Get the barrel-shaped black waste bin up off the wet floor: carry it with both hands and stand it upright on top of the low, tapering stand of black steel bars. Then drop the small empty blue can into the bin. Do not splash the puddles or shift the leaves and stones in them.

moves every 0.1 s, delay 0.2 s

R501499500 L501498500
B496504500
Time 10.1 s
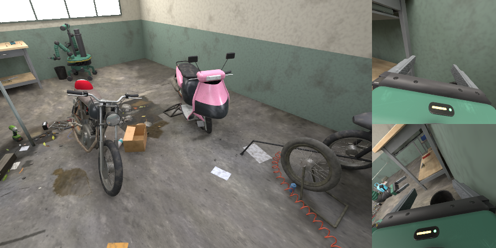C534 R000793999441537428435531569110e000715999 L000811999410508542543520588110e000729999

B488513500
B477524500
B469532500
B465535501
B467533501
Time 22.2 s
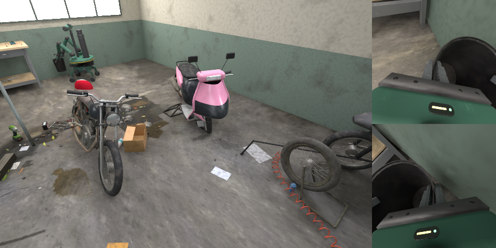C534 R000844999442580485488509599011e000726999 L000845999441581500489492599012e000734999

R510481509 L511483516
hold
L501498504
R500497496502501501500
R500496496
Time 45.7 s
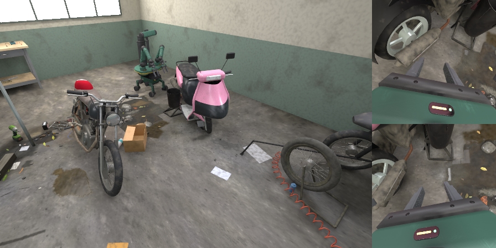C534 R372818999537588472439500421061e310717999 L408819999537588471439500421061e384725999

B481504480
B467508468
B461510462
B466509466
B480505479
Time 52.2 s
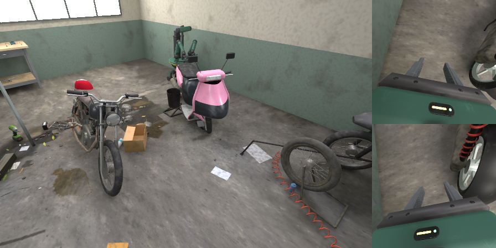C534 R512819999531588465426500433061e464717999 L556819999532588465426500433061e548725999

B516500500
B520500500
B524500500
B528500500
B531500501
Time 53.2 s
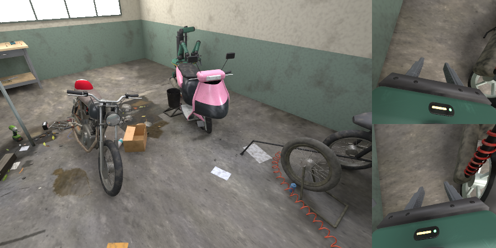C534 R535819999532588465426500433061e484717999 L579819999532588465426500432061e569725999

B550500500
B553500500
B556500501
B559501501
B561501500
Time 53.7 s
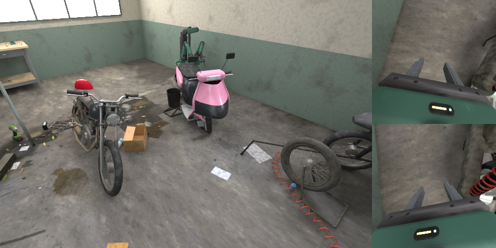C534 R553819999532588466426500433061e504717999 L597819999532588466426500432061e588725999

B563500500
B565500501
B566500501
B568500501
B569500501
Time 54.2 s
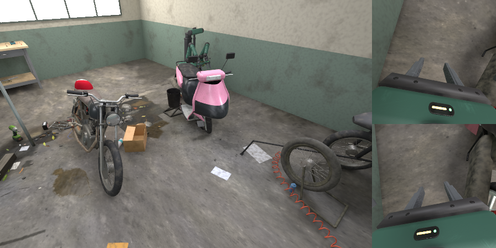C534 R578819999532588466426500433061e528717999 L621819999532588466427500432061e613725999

B571500501
B572500500
B573501500
B573501501
B573500501
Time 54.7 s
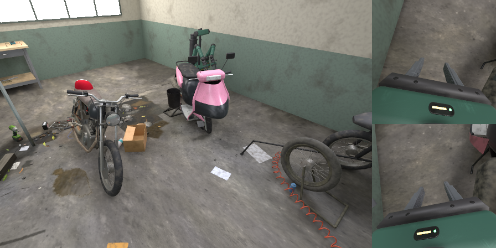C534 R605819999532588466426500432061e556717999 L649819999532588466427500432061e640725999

B573500501
B574500501
B574500501
B573500501
B572500500
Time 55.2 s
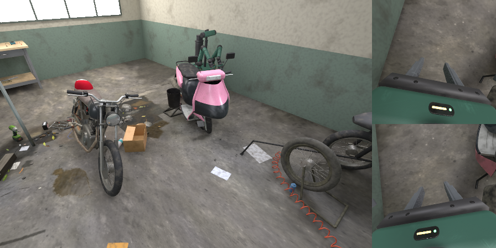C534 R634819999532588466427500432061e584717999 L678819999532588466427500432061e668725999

B572500500
B571501501
B569501501
B567500501
B566500501
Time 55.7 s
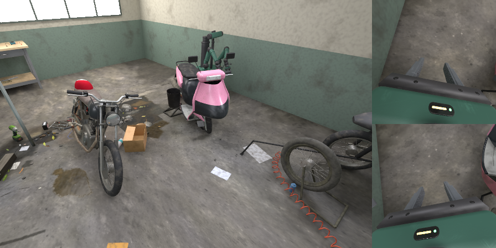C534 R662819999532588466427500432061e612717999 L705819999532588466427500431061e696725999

B565500501
B563500500
B560500500
B557500501
B555500501
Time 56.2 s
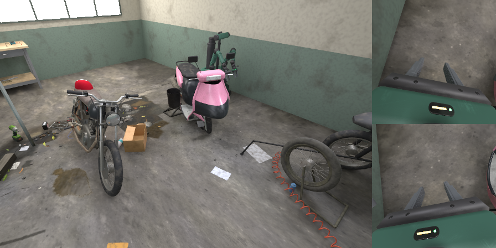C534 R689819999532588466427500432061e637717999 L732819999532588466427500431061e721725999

B553500500
B550501500
B547501501
B544500501
B541500500
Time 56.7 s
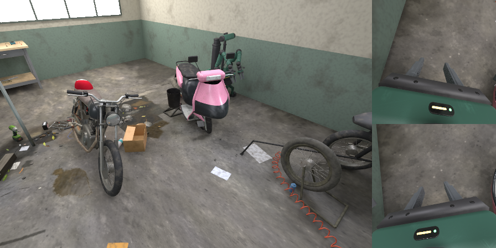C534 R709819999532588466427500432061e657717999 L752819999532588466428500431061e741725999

B537500500
B534500501
B531500501
B527500500
B523500500
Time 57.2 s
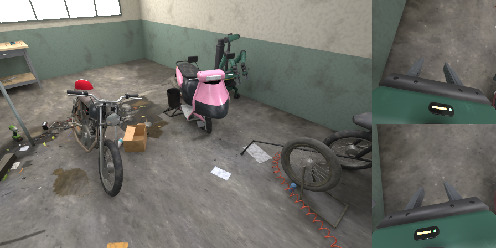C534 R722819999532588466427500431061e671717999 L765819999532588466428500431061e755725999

B519500500
B516500500
B512500500
B508500500
B504500500
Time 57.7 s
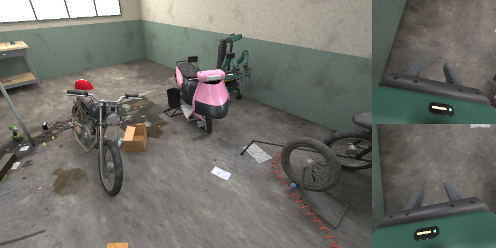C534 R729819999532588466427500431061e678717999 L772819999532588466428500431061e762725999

B503500500
B506499500
B513497500
B520496500
B527495500
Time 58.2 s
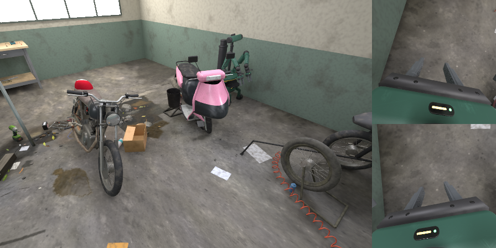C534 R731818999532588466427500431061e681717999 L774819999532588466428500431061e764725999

B533493500
B539492500
B545491500
B550490500
B554489501
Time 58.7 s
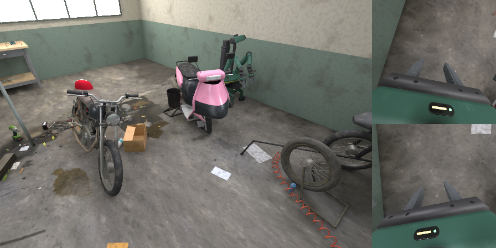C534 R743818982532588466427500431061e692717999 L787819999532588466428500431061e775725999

B559489501
B562488500
B564487500
B566487500
B568486500
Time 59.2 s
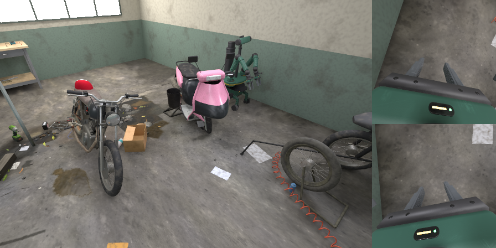C534 R760819956532588466427500431061e710717999 L804819997532588466428500431061e793725999

B569486500
B569486500
B568487500
B566487500
B564488500
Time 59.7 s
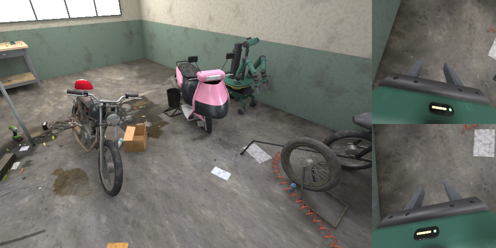C534 R781819923532588466427500431061e731717999 L825819964532588466428500431061e814725999

B562488501
B558488501
B554489500
B549490500
B544491500
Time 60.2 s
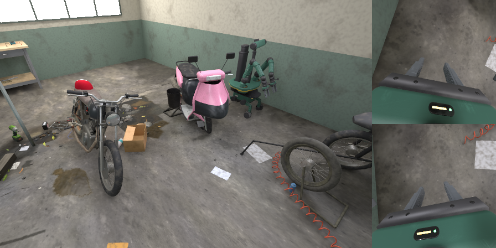C534 R802819891532588466427500431061e749717977 L845819933532588466428500431061e833725999

B539492500
B533494500
B526495500
B520496500
B513497500
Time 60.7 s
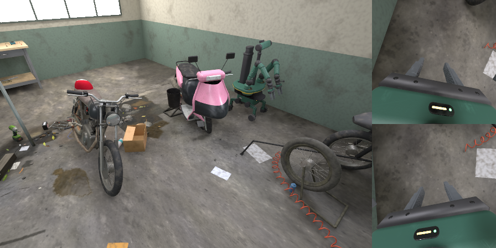C534 R811819876532589466427500431061e761717959 L855819918532588466428500431061e844725999

B506499500
B503498501
B506493504
B512487508
B518480511
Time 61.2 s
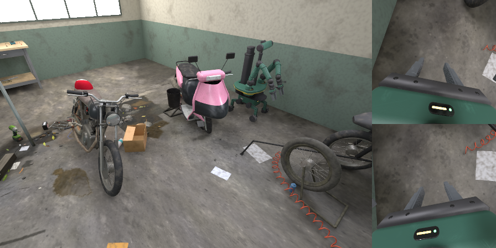C534 R815818871532588466428500431061e763717955 L857819913533588466428500430061e846725999

B523474514
B528469517
B532465520
B536461523
B540458525
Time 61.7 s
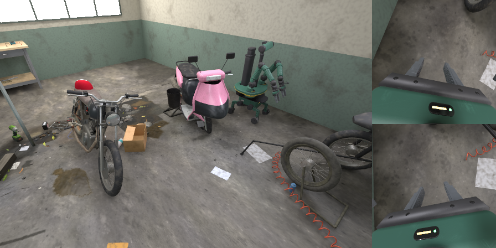C534 R821818854534588468432500427061e765717933 L862819898535588468432500426061e845725990

B543455526
B545453527
B547451528
B547450529
B547450529
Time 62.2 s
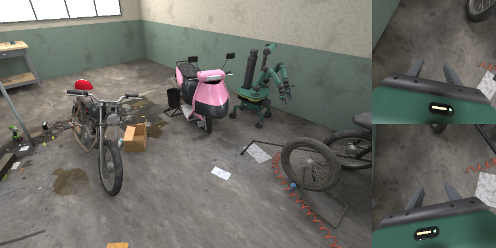C534 R837818824537588472440500420061e773717898 L873819873538588472440500420061e847725962

B546451528
B544453527
B542456526
B539459524
B535463521
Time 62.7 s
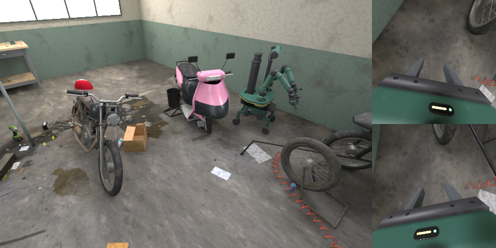C534 R856819795540588477449500414061e785717861 L886819847541588476449500414061e851725934

B531467519
B526472516
B521477513
B516482510
B510489507
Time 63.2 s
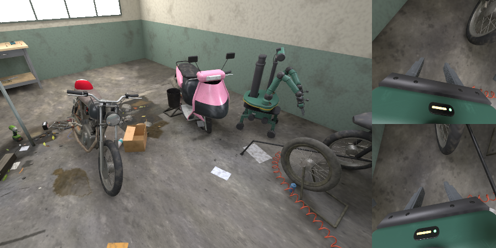C534 R871819778542589479455500411061e795717839 L897819831542588479456500410061e856725916

B504495503
hold
hold
hold
hold
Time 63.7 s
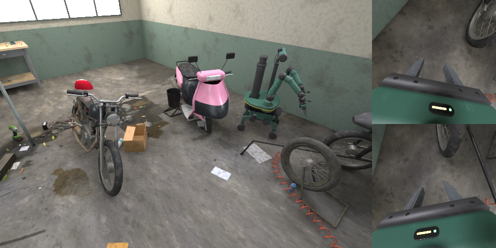C534 R873819775542588480456500410061e797717835 L899819829542588480457500410061e857725913

B499498500
B497491502
B494481505
B490469507
B486459509
